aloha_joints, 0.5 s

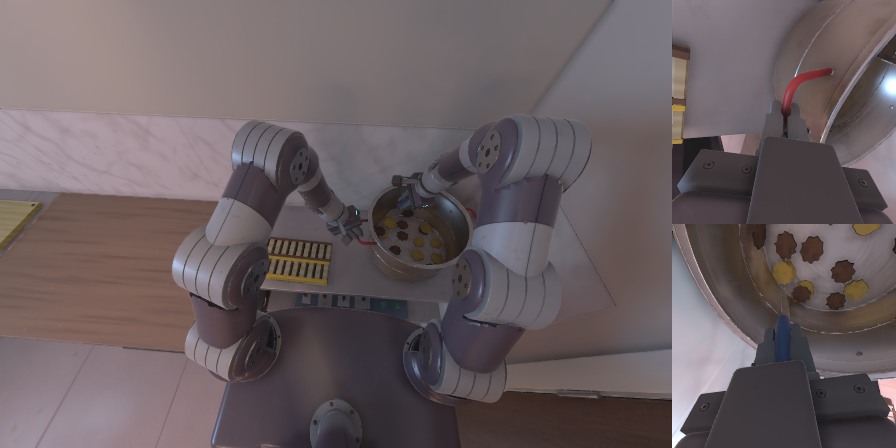R joints 5 27 13 104 35 25 42, 509 -173 1010, 27 22 -94, -93 -19 -31, 18. L joints -18 27 27 104 80 26 -46, 422 -30 947, 11 -49 -87, 17 -85 50, 9. Torso joints 753. Base. Camera 14 6 1616, 55 5 -84, 9 -100 0
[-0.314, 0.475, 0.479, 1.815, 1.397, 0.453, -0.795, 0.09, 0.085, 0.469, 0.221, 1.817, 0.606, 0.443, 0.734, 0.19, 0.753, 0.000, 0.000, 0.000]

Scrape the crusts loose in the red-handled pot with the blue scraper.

[-0.314, 0.476, 0.478, 1.814, 1.391, 0.456, -0.799, 0.00, 0.088, 0.453, 0.303, 1.770, 0.545, 0.373, 0.158, 0.00, 0.753, 0.000, 0.000, 0.000]
